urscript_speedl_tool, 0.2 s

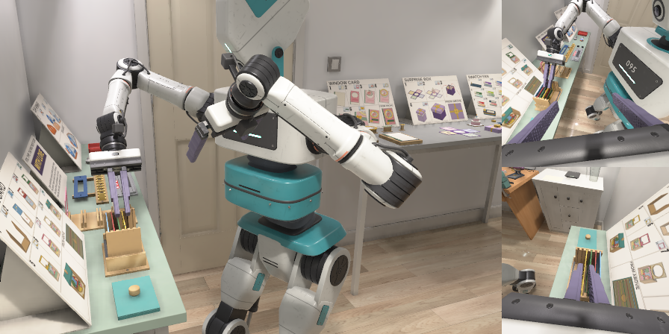R -322 456 1027, 25 71 -66, -94 0 -35, 14. L -70 258 951, -32 65 69, 79 -22 57, 128. Base. Camera 579, 0 31 95, 100 -1 0

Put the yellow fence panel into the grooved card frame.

speedl(in_tool([0.000, 0.000, 0.000, 0.00, 0.00, 0.00]), a=5) # right
rq_move(228) # right
speedl(in_tool([0.000, 0.000, 0.000, 0.00, 0.00, 0.00]), a=5) # left
rq_move(0) # left
set_base([0.000, 0.000, 0.00])
